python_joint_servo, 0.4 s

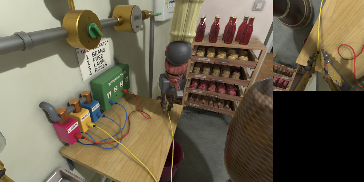R joints -11 37 3 135 81 -12 -21, 451 24 51, 14 -18 -97, 76 65 -1, 13. Torso joints 279. Camera 263 543 464, 48 -71 -52, -84 -55 -3
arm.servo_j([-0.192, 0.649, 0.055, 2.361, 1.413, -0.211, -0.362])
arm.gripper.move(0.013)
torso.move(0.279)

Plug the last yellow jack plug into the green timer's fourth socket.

arm.servo_j([-0.217, 0.721, -0.161, 2.355, 1.950, -0.357, -1.212])
arm.gripper.move(0.000)
